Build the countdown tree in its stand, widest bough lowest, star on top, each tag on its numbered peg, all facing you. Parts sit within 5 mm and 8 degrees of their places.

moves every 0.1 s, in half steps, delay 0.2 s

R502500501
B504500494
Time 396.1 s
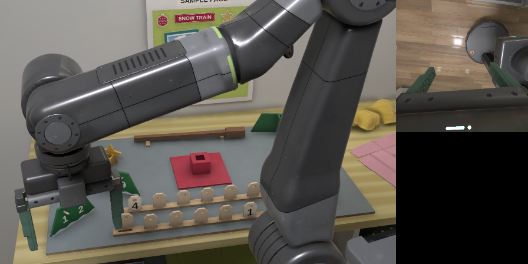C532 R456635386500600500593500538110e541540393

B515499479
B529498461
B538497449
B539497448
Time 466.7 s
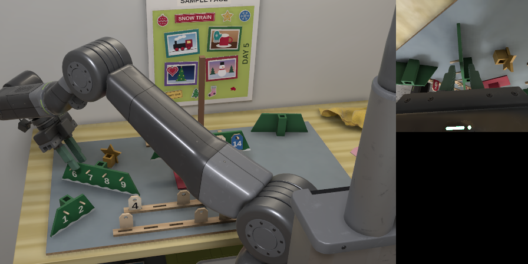C532 R425699517551585484530500596026e453606468

R508508497
hold
hold
R503498499500500500474
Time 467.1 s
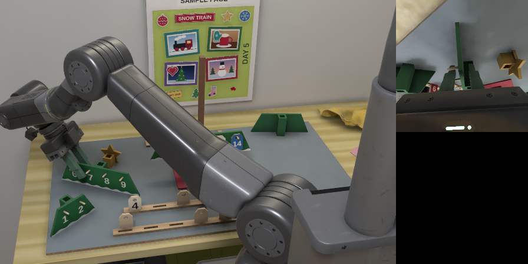C532 R428704516551585484530500595026e453606468

hold
hold
hold
hold
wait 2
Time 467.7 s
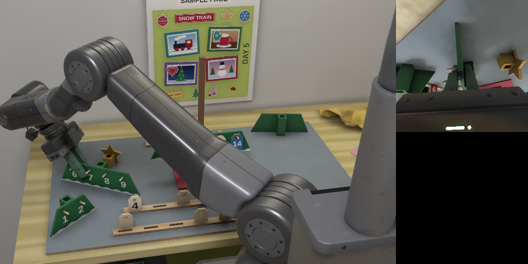C532 R428704516551585484530500595006e453606468

hold
R501480498
R504456497
R507428495500496500500
R513408493500494500500
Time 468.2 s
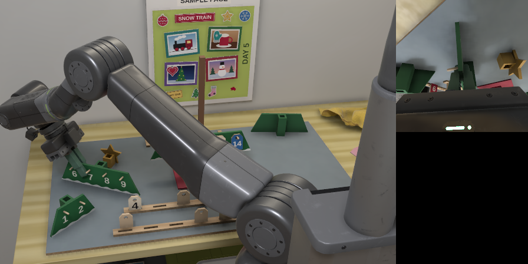C532 R428703516551585484530500595005e454606468

R524396487500490500500
R537394485500486500500
R547394483500484500500
R553396484500486500500
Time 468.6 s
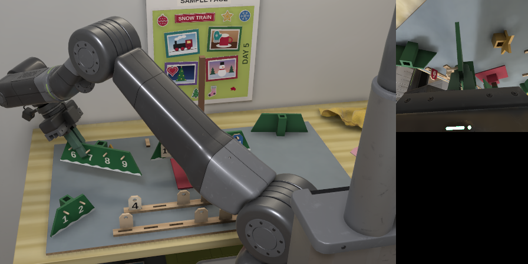C532 R430685515551585486526500597005e459593464

R558400487501486498500
R563402489499486497500
R566404493499484497500
R570408495500484500500
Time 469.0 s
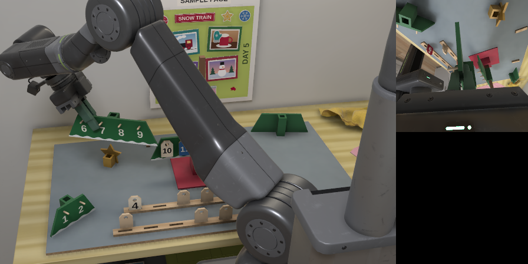C532 R441663511552585492515500599005e470575457

R577412498500486500500
R581414503500486500500
R584420506501484498500
R589426511501484498500
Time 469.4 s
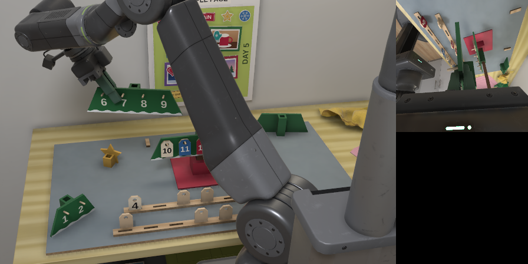C532 R456644510553585498503500600005e485561449

R593432515500486500500
R597438521500486500500
R596448528501486498500
R589458529501486498500
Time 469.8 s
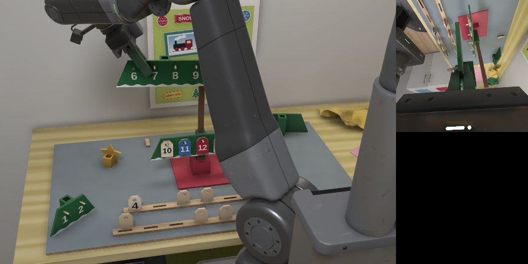C532 R474628513552585504492500600005e500551443

R567468522501490498500
R545478513501494498500
R525488508500496500500
R513494502500498500500
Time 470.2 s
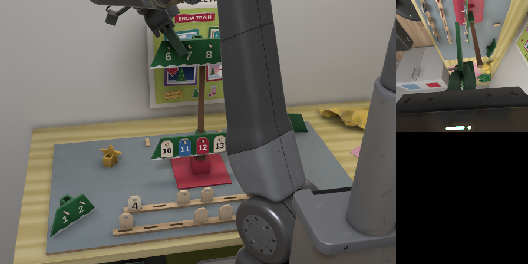C532 R491619518552585509483500599005e511547439

R504496500
hold
hold
hold
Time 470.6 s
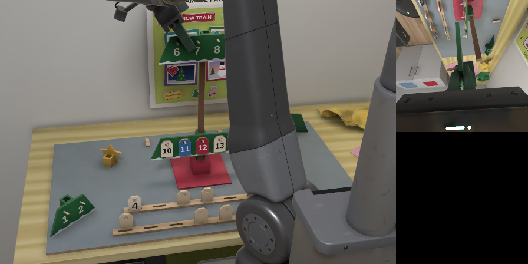C532 R496617520552585510481500598005e513546438

hold
R498500513
R495502529
R494504535
R496506530
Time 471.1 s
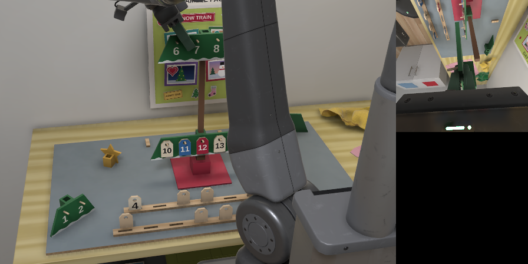C532 R495617522552585510481500598005e512546439

R499508515
R501510503
R502514496
R502520496
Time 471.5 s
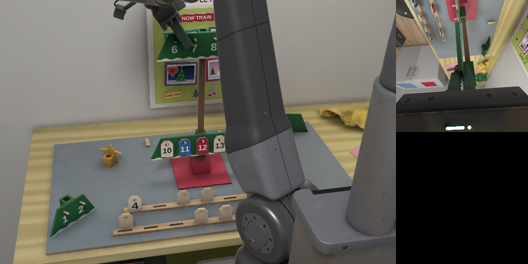C532 R494619527552585510481500598005e509549444

R503540499
R503562499
R501578498
R501582498
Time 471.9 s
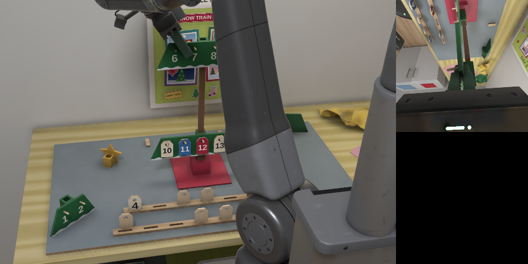C532 R494626527552585510481500598005e508549445

R501584498
R502584496
R502584496
R501584498
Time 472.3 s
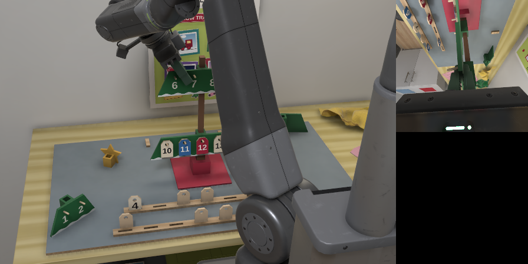C532 R494644527552585510481500598005e504552450

R501584498
R501580498
R502564496
R502546496
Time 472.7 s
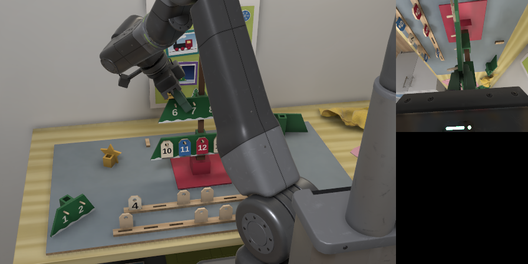C532 R494663527552585510481500598005e499557456

R504526497
R503512499
hold
R501500498
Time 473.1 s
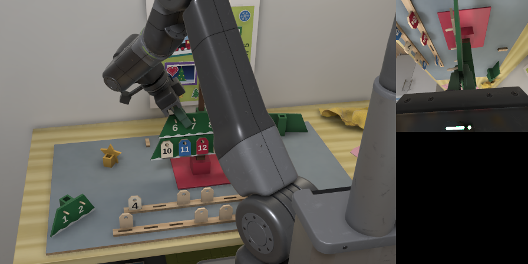C532 R494672527552585510481500598005e495560461

R501500498
hold
hold
R503500499499500502516
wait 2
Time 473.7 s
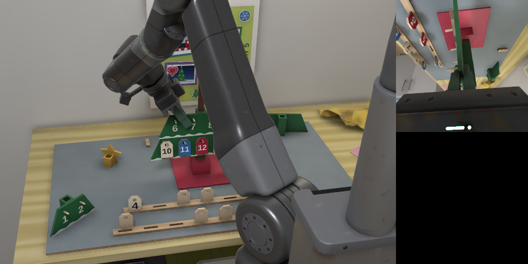C532 R494672527552585511481500598005e495561461

R502500496
hold
hold
hold
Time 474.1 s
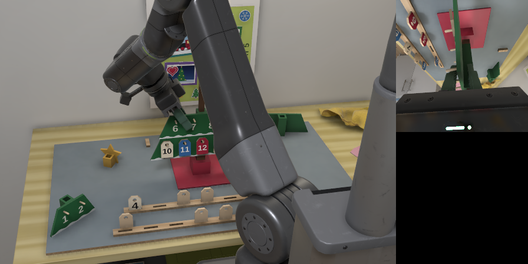C532 R494672527552585510481500598021e495561461

hold
R493482496
R483466494
R476452490500504500500
R478446487500510500500
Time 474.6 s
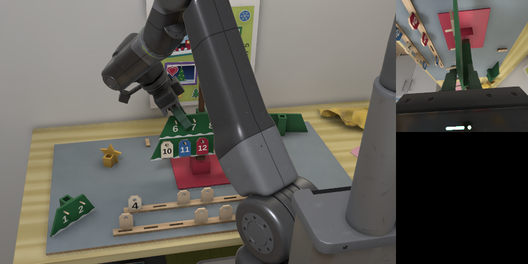C532 R493670527552585510481500598021e495560460

R498452472501524503500
R526466453499540506521
R553490435500556509500
R570516423500568509500
